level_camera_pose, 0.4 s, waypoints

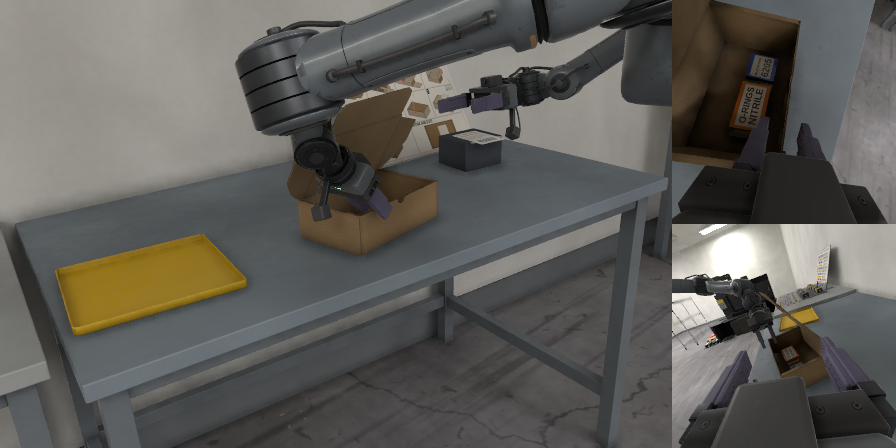R 244 276 1316, -84 3 -54, -53 14 84, 94. L 45 401 1073, 46 74 49, 73 0 -68, 40. Base. Camera 1264, -2 37 93, 100 6 0
R561569579416503446447514584094 L511600518546574549573500432040 B500500500

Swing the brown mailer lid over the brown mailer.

L515606522546574549573500431035
